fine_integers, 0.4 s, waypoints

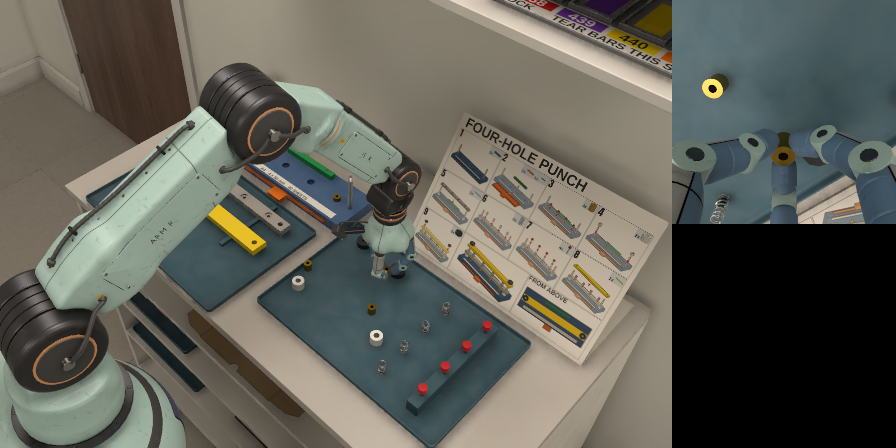R 568 -80 63, 1 -1 -100, 94 33 0, 10, tips 0 -13 146, 11 6 146, -12 7 146. Base. Camera -127 -638 1125, 49 49 -73, 70 -71 0
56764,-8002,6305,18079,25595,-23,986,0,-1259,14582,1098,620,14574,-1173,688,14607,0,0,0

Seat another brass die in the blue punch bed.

56962,-4187,7049,19083,24903,-35,0,0,-121,13992,-303,-181,13674,284,-212,13652,-1,-4,-1
